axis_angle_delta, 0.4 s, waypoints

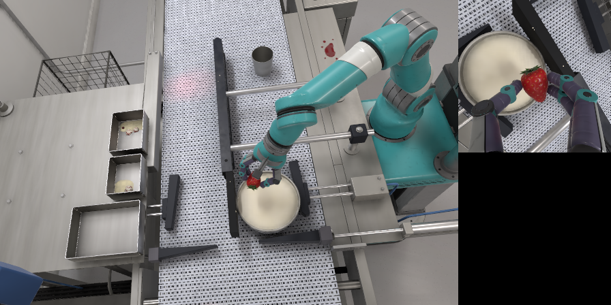R 496 222 132, 40 19 -90, 80 -55 25, 30, tips 0 -22 122, 10 22 123, -10 22 123. Camera 495 550 903, 7 -47 -88, -99 7 -11

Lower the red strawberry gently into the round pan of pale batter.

position: -2.8 3.0 -5.3; rotation: -0.54 0.57 0.63 2.7; gripper: 2.6; thumb: 0.0 0.2 0.0; index: 0.0 -0.1 0.0; middle: 0.0 -0.2 0.0
